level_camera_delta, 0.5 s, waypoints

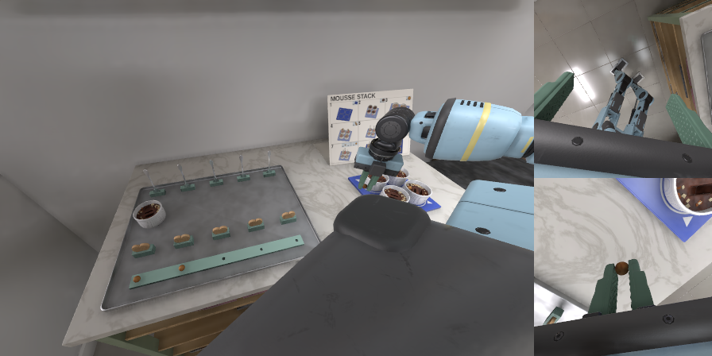R 313 419 429, 0 100 1, 93 0 -38, 15. L -395 201 -126, 0 100 -1, 36 1 93, 110. Base. Head -39 42. Camera 536, 0 67 74, 100 0 0

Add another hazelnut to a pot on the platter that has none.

R616517530500512500496 L500500500500502500500 B500500500
